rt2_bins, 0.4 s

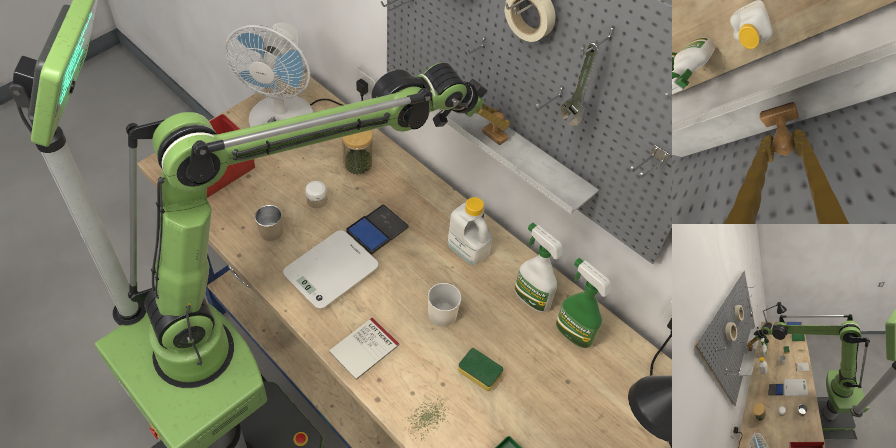R 878 -194 440, 66 -11 -74, 16 99 0, 27. Camera -218 -997 1760, 36 49 -79, 76 -64 -5

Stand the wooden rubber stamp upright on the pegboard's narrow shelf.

0 128 127 128 128 128 128 108
